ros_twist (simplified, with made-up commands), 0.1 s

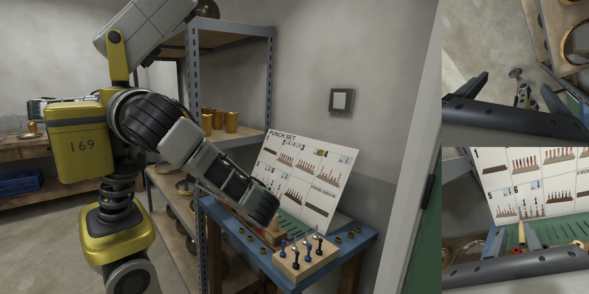R 433 6 106, 93 4 -38, 3 -100 -2, 35. L 120 471 144, 0 0 -100, 78 -63 0, 110. Base. Camera -79 -628 482, 54 80 -28, 83 -56 -2

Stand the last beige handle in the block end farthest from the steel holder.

right_twist: {linear: {x: 0.052, y: -0.005, z: -0.011}, angular: {x: -0.01, y: 0.62, z: -0.05}}
right_gripper: {position: 0.035}
left_twist: {linear: {x: 0.000, y: 0.000, z: 0.000}, angular: {x: 0.00, y: 0.00, z: 0.00}}
left_gripper: {position: 0.110}
cmd_vel: {linear: {x: 0.000, y: 0.000}, angular: {z: 0.00}}
